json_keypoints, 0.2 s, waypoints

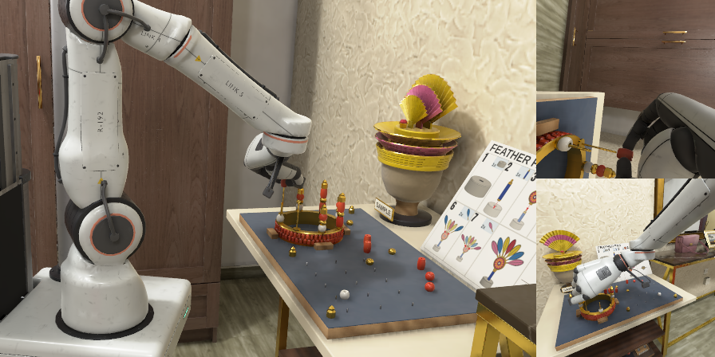R 364 415 134, 47 65 -59, -80 60 2, 2, tips 24 49 155, 26 82 156, 9 64 89, -14 61 80, -31 60 72. Camera 378 -963 527, -4 96 -27, 100 6 6
{"arm": {"points": [307.4, 336.2, 204.8, 373.0, 407.9, 133.7, 355.1, 421.2, 134.1], "thumb": [24.4, 49.2, 154.6], "index": [25.8, 81.6, 156.4], "middle": [9.3, 64.0, 89.2], "ring": [-14.2, 61.3, 79.6], "little": [-31.2, 59.6, 72.4]}}

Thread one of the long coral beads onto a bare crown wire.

{"arm": {"points": [307.0, 336.7, 178.4, 372.6, 408.7, 107.6, 356.4, 420.7, 107.6], "thumb": [25.5, 55.6, 152.2], "index": [26.8, 77.8, 154.7], "middle": [9.3, 62.7, 90.3], "ring": [-14.6, 61.0, 79.8], "little": [-30.5, 59.2, 72.7]}}
